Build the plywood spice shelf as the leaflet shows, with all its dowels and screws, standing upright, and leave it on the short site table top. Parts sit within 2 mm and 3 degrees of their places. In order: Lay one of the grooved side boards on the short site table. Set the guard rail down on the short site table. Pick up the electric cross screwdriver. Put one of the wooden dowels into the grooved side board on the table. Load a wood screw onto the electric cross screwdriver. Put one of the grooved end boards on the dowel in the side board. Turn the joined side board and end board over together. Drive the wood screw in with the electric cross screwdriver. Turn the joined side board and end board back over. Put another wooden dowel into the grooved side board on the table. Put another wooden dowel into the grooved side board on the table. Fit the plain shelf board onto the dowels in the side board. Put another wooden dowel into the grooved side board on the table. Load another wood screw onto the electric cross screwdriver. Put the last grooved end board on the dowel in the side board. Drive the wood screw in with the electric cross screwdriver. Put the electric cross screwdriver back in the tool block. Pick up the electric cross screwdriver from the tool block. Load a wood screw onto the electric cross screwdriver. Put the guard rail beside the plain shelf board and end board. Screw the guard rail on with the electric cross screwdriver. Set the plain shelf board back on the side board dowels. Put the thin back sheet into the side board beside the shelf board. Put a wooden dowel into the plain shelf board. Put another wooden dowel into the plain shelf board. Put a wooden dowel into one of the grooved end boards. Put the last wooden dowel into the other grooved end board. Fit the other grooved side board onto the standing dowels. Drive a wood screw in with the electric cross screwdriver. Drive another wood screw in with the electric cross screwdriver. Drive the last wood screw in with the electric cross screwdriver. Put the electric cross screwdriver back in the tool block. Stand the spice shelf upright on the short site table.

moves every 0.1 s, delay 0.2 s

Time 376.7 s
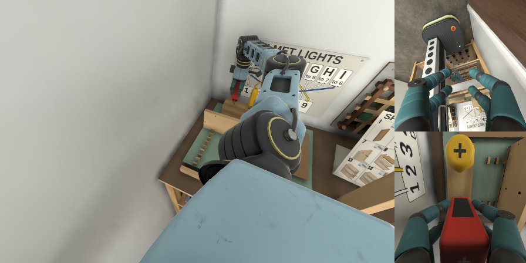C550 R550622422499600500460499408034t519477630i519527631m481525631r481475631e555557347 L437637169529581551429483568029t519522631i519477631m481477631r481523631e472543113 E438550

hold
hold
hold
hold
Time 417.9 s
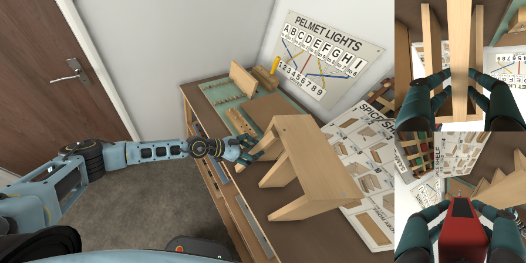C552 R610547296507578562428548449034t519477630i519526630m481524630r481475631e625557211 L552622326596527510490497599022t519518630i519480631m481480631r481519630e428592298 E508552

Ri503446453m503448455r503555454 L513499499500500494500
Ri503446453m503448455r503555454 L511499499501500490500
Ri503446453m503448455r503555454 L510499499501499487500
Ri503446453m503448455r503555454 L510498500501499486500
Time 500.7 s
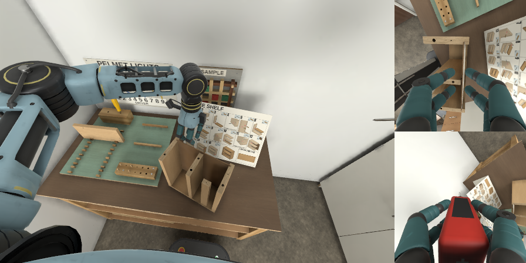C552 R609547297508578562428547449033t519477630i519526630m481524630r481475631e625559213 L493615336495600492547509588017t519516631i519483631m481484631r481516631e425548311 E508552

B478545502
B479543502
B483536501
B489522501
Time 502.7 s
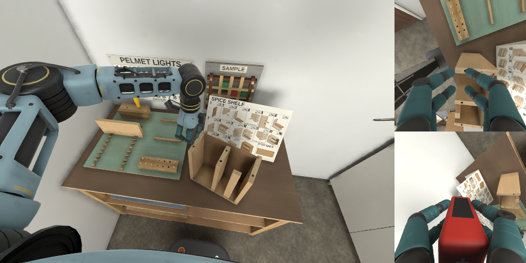C552 R609547297508578562428548450033t519477630i519526630m481524630r481475631e626559214 L492616336497600493545508589017t519516631i519483631m481484631r481516631e425548311 E508552

L457546508503475486500
L455548507503474486500
L455548507503474486500e458519472
L455548507504474486500e463518471
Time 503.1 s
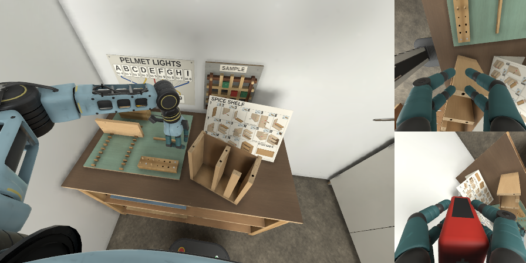C552 R609547297508578562428548449033t519477630i519526630m481524630r481475631e625559213 L482628339509599496525502597016t519516631i519484631m481484631r481516631e411555306 E508552

L456548508504473486500e468518471
L456549508504473486500e472517471
L455549508504473486500e477517473
L455549508504473486500e482517476
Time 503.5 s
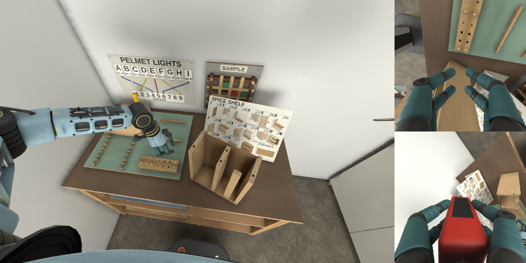C552 R610547297508578562428548449033t519477630i519526630m481524630r481475631e626559214 L467647342528596507490496599016t519516631i519484631m481484631r481516631e398562296 E508552

L455549507504474485500e487518479
L457549507504474486500
L461548507504476488500
L467545506503480490500
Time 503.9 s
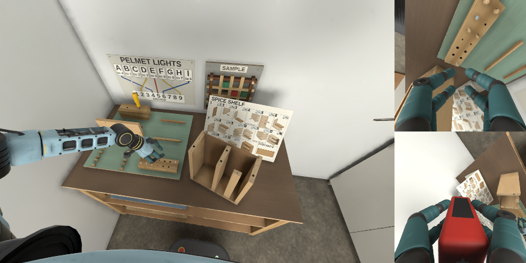C552 R610547297508578562428548449033t519477630i519526630m481524630r481475631e626559214 L454661345538591519462497593016t519516631i519484631m481484631r481516631e391568287 E508552

L478537504503487494500
L488527502502493497500
L496515500
L500507499
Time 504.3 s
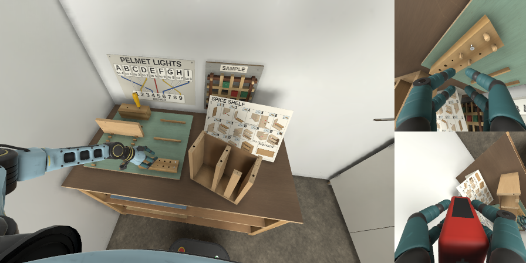C552 R610547297508578562428548449033t519477630i519526630m481524630r481475631e626559214 L443677347543584531441500581016t519516631i519484631m481484631r481516631e392576283 E508552

hold
hold
hold
hold
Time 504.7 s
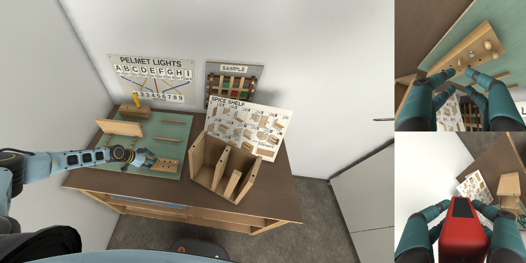C552 R610547297508578562428548449033t519477630i519526630m481524630r481475631e626559214 L442681348543584533439500579016t519516631i519484631m481484631r481516631e393579283 E508552

hold
hold
L501500500
hold
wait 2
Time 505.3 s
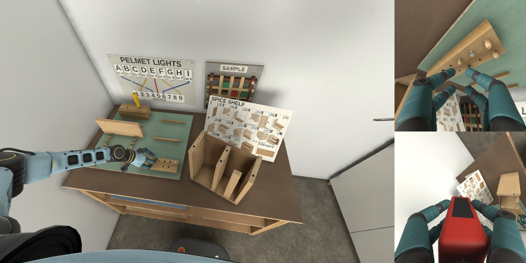C552 R610547297508578562428548449033t519477630i519526630m481524630r481475631e626559214 L442681348543584533439500579016t519516631i519484631m481484631r481516631e393580283 E508552

L500505499
L501510499
L501514499
L500514499
L500510499500500500500
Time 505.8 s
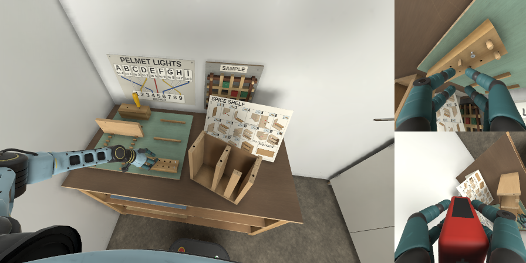C552 R610547297508578562428548449033t519477630i519526630m481524630r481475631e626559214 L442682348543584533439500579016t519516631i519484631m481484631r481516631e394581283 E508552

hold
hold
hold
hold
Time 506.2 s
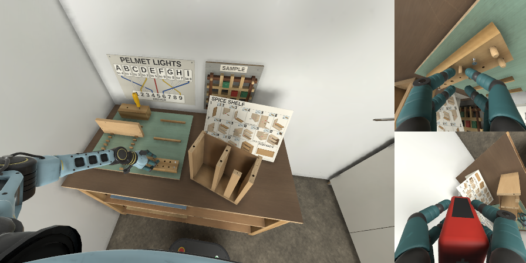C552 R610547297508578562428548449033t519477630i519526630m481524630r481475631e626559214 L443686348543584533439500580016t519516631i519484631m481484631r481516631e396584283 E508552

hold
L498500499
Lt500495500i500504500m500505500r500495500
hold
Lr500495500
Lt500495500i500504500m500505500r500495500
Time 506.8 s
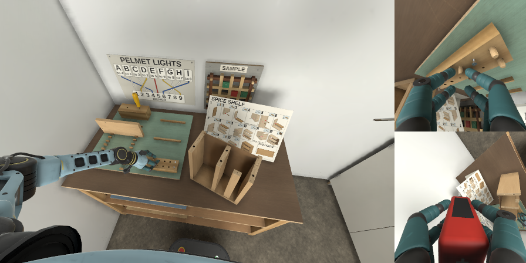C552 R610547297508578562428548449033t519477630i519526630m481524630r481475631e626559214 L442687348543584533439500580015t519515631i519485631m481484631r481516631e396584283 E508552

Lt500495500i500504500m500505500r500495500
Lt500495500m500505500r500495500
Lt500501500i500499500m500505500r500495500
Lt500498499i500502499m500501499r500498499
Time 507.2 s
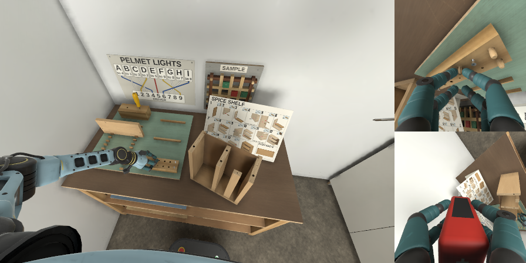C552 R610547297508578562428548449033t519477630i519526630m481524630r481475631e626559214 L442687348543584533439500579006t519511631i519488631m481489631r481510631e396584283 E508552

Lt500495498i500508497m500505497r500494497
Lt500492497i500511496m500509495r500491495
Lr500492496
Lt500494498i500509497m500506497r500494497
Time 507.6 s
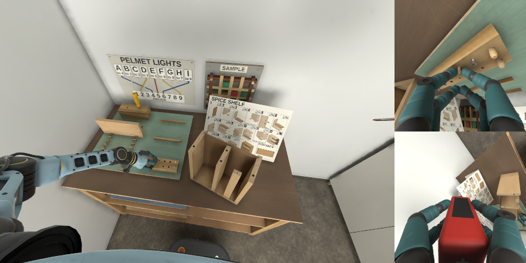C552 R610547297508578562428548449033t519477630i519526630m481524630r481475631e626559214 L442687348543584533439500580005t518509631i519488631m481493631r481506631e396584283 E508552

Lt500495498i500507497m500505498r500495498
Lt500497499i500505498m500503499r500498499
Li500506498r500497499
Li500505498
Li500506498
Lt500496498i500507497m500505498r500495498
Lt500497499i500506498m500503499r500497499
hold
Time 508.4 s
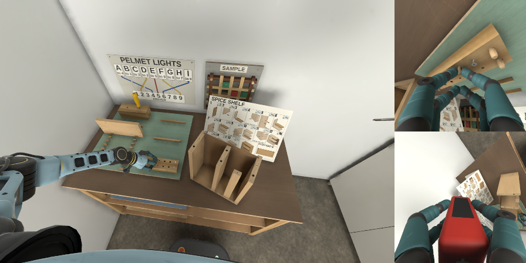C552 R610547297508578562428548449033t519477630i519526630m481524630r481475631e626559214 L442687348543584533439500580004t518509631i519489631m481493630r481506630e396584283 E508552

L499499499
L499496499m500504498r500496498
L499493499
L500486499
L501479499
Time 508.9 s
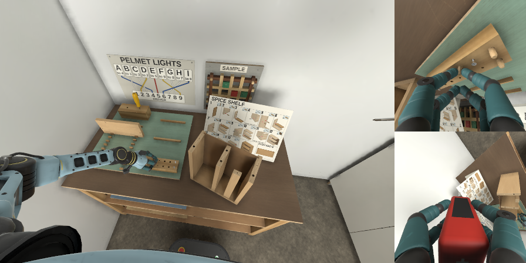C552 R610547297508578562428548449033t519477630i519526630m481524630r481475631e626559214 L442686348543584533439500580004t518509631i519489631m481493630r481506630e396584282 E508552

L504468499e489473506
L509458498500500500500
L519450496t500495498
L529447494499499501500i500507497m500505498r500495498
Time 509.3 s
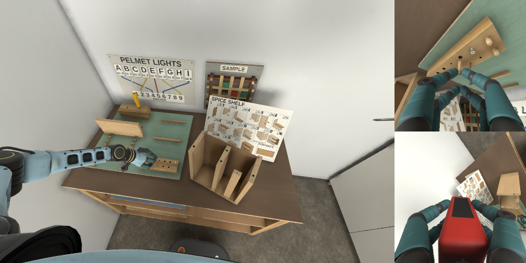C552 R610547297508578562428548450033t519477630i519526630m481524630r481475631e626559214 L443678348543584533439500579004t518509631i519489631m481493630r481506630e393579283 E508552

L536445493t500494498i500508497m500506498
L539444493500498501500t500494497i500509496m500507497r500493497
L539444493500498501500t500493497i500510495m500508496r500492496
L540444494500498501500
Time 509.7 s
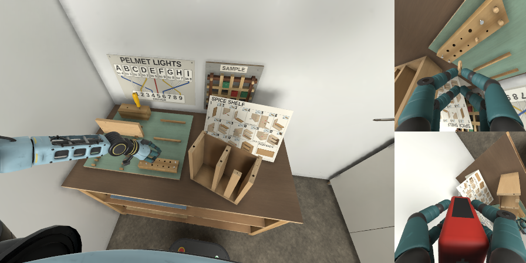C552 R610547297508578562428548449033t519477630i519526630m481524630r481475631e626559214 L452660346542585533438499579003t518509631i519489631m481494630r481506630e389567284 E508552

L540445493500499502500t500494498i500510496
L541446492500500502500m500507497
L543447492500500503500
L545448491499501503500
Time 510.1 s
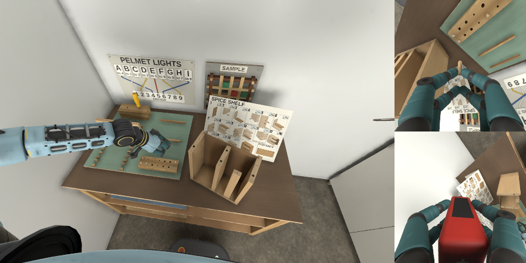C552 R610547297508578562428548450033t519477630i519526630m481524630r481475631e626559214 L466641345539585534437498577003t518508631i519489631m481494630r481506630e388563285 E508552

L547451490499501504500
L549454488499502504500e531486532
L552460488499502504500
L556467488t500495498i499509497m500506498r500494498
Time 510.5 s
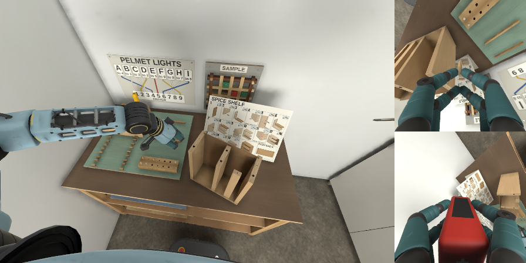C552 R610547297508578562428548450033t519477630i519526630m481524630r481475631e626559214 L482624342535587533437496578003t518508631i519489631m481494630r481506630e393560291 E508552

L560477488500500500500t500497499i499506498m500503499r500497499
L563486489501499497500i499505498r500498499
L564496489501499495500i499506498m500503499
L563502490501498493500r500497498
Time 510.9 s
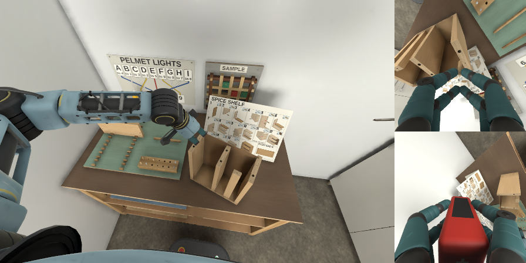C552 R610547297508578562428548450033t519477630i519526630m481524630r481475631e626559214 L502613338533588533438494578004t518509631i519489631m481493630r481506630e406556303 E508552

L559509491501498492500t500496498i499507497m500504498r500495498e550511514
L552513492502498492500t500495498i499508497m500505498r500494498
L534517494i499509496m500506497r500493497
L516517496t500494498i499510496m500507497
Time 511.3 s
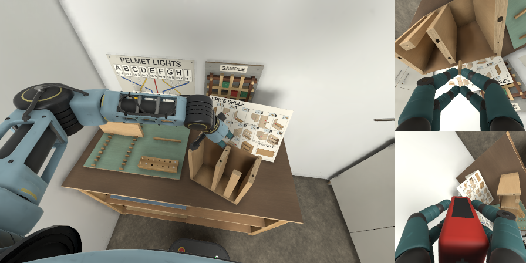C552 R610547297508578562428548450033t519477630i519526630m481524630r481475631e625559214 L524614335538586534436498577004t518509631i519489631m481493630r481506630e424559310 E508552

L503513498t500494497m500508496r500492496
Li499509496m500506497r500494497
L498501499500500499500t500497499i499506498m500503499r500497499
L498500499i499506498
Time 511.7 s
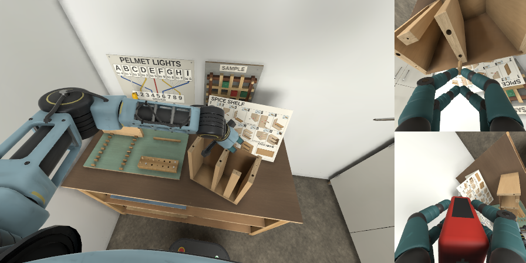C552 R609547297508578562428548449033t519477630i519526630m481524630r481475631e625559214 L530620335541584535435499576003t518508631i519489631m481494630r481506630e432562311 E508552

Li499506498
Li499505498
hold
L497499499
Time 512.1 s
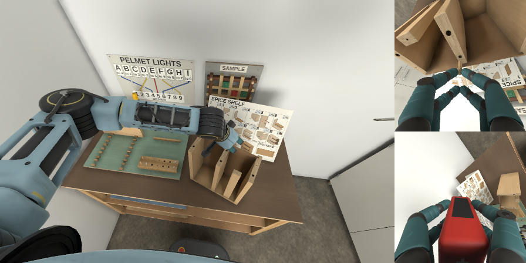C552 R609546297508578562428548449033t519477630i519526630m481524630r481475631e626559214 L530620335541584535435500576004t518509631i519489631m481493630r481506630e432563311 E508552

hold
L497499499
hold
hold
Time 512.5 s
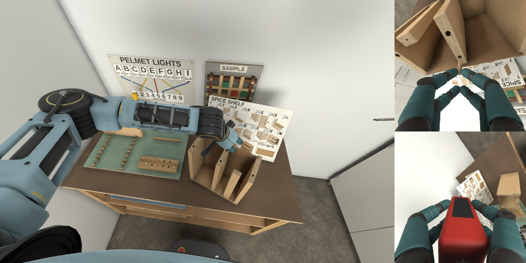C552 R609546297508578562428548449033t519477630i519526630m481524630r481475631e626559214 L530620335541584535435500576004t518509631i519489631m481493630r481506630e431563311 E508552

hold
L498504499499500499500
L498508499498500499500
L498510499
L499508499
L499505499499500500500i499506498
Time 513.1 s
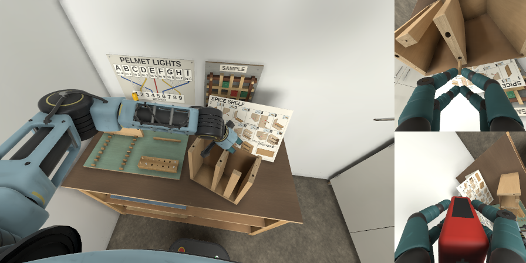C552 R609547297508578562428548449033t519477630i519526630m481524630r481475631e625559214 L530620335542584535435500576004t518509631i519489631m481493630r481506630e431563311 E508552

Li499506498
Li499506498
Li499505498
Li499505498
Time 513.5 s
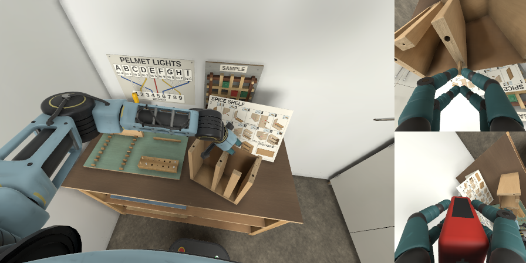C552 R609547297508578562428548449033t519477630i519526630m481524630r481475631e625559214 L530623335542585533435502576004t518509631i519489631m481493630r481506630e431565311 E508552

Li499505498
Ri499445455m499448459 L498500499i499505498
L498501499i499505498
Li499505498
Li499505498
Li499505498
Lt501496498i499505498
L499500499i498505498
Lt500497499i499504499m500502499r500498499
Lt500499500i500502500m500501500r500499500
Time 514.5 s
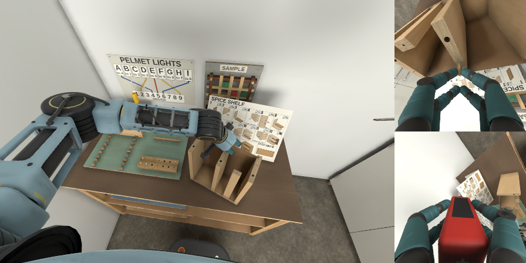C552 R609547297508578562428548449033t519477630i519526630m481524630r481475631e626559214 L530624335542585533435502576004t519508631i519489631m481493630r481506630e431565311 E508552

Lt499502500i500499500m500499500r500501500
Lt500504500i500497500m500497500r500503500
Lt500505500i500495500m500495500r500505500
Lt500507500i500493500m500492500r500508500
Lt500505500i500497500r500507500
hold
L498498499r500503500
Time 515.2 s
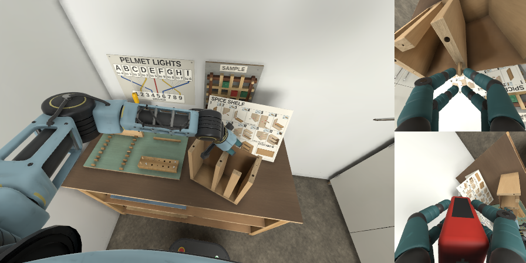C552 R609547297508578562428548449033t519477630i519526630m481524630r481475631e625559214 L530624335542585533435502576012t518513631i519485631m481490631r481510631e431565311 E508552

L498490499
L498482499501500499500
L497483500504500496500
L495490500508500491500
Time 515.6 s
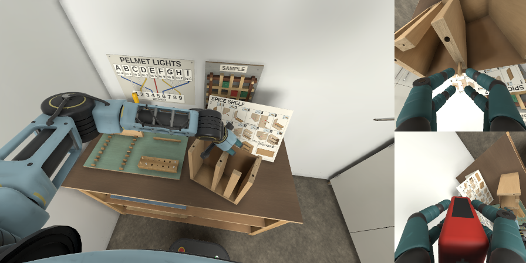C552 R609546297508578562428548449033t519477630i519526630m481524630r481475631e626559214 L530623335542585533435502576018t518517631i519483631m481484631r481516631e431564311 E508552

L493496501514501485500
L490498502518502480500
L489499502520502477500
L489500501519502477500
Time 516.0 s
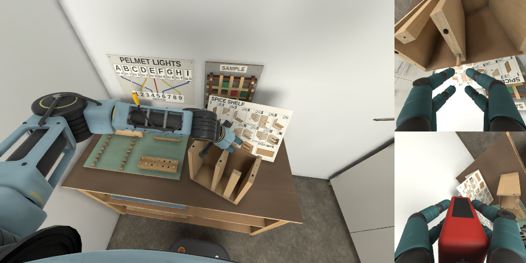C552 R609547297508578562428548449033t519477630i519526630m481524630r481475631e625559214 L529619335547580538435502576018t518517631i519483631m481484631r481516631e426565310 E508552

L492503499514502483500
L496506498508501491500
L499509498
L500510499
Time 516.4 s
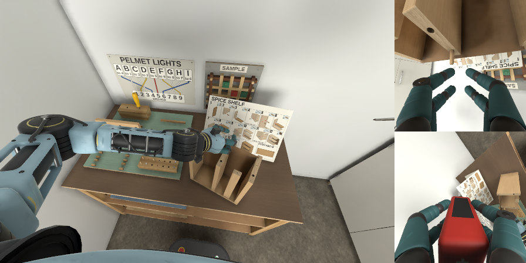C552 R610546297508578562428548449033t519477630i519526630m481524630r481475631e626559214 L527618337566553553438500578018t518517631i519483631m481484631r481516631e415575303 E508552

L499511500
L498512500
L498513500
L498515501
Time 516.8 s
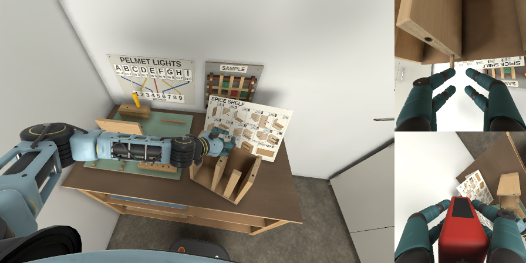C552 R610547297508578562428548450033t519477630i519526630m481524630r481475631e625559214 L527621337568550554438500579017t518517631i519484631m481484631r481516631e414579301 E508552

L499517501
L498518501i500497502
L498518502
L497518502i500495503
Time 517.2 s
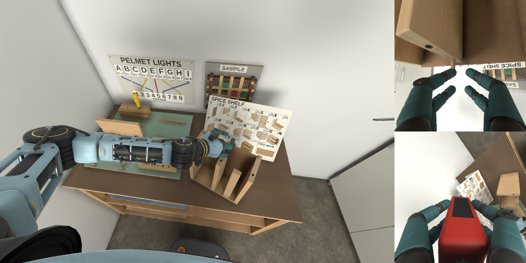C552 R610547297508578563428548450033t519477630i519526630m481524630r481475631e626559215 L527623337569549554438501579015t518517631i519486629m481484631r481516631e415580301 E508552

Li500494503
Li500492504
L497515503
Li500491505
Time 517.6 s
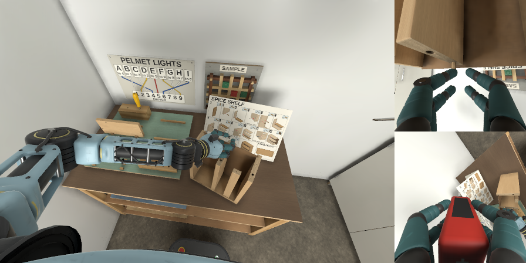C552 R610547297508578563428548450033t519477630i519526630m481524630r481475631e626559216 L528625338569549554438501579013t518517631i519488629m481484631r481516631e415581302 E508552

Li500490505
Li500489505
Li500488505
L498514503
L497509504500500503500i500488505
L495501506500500504500t500498500i500494503m500501500r500499500
L490487508499500506500t500499500i500494503m500500501
L484473510498500508500
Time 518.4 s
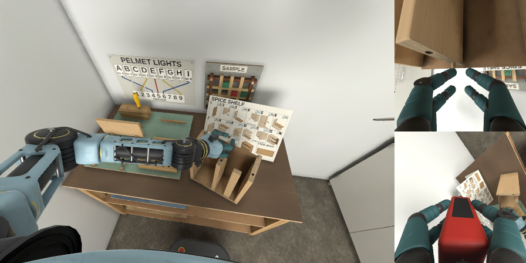C552 R610546297508578563428548450033t519477630i519526630m481524630r481475631e626559215 L528624338569549553438501579015t518517631i519486630m481484631r481516631e415581302 E508552

L470464514495501513500
L455465515492503517500i500503499e477435506
L442474515489504519500i500504498
L437485515487504518500
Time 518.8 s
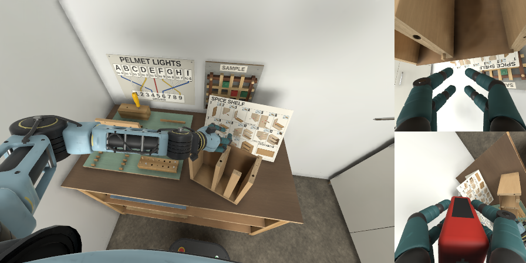C552 R610546297508578562428548449033t519477630i519526630m481524630r481475631e625559214 L524619339565555552438499579020t518516631i519480633m481484631r481516631e412571302 E508552

L435499513486504515500
L437512512487504512500m500500499r500501500
L439524511489503508500
L442532509491502505500
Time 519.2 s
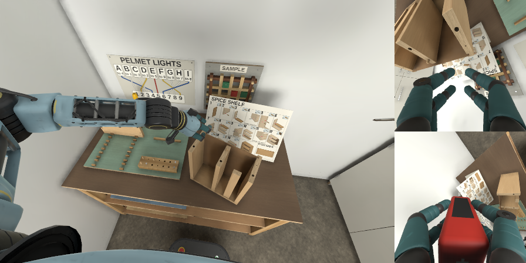C552 R610547297508578563428548450033t519477630i519526630m481524630r481475631e626559214 L502613345552575540443496582017t518516631i519483632m481484632r481515631e402553301 E508552

L444539508493501503500
L448544506495500502500
L451548506497499502500
L454550507
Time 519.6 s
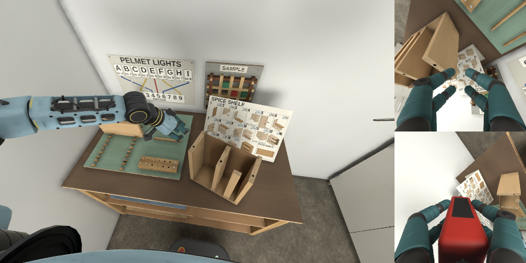C552 R610547297508578562428548449033t519477630i519526630m481524630r481475631e626559213 L484621348548582530445501584016t518516631i519484631m481484631r481516631e394554293 E508552

L457552507500498501500e497512495
L459553507500497501500e500515497
L460554506501497501500e503517500
L461555506502497501500
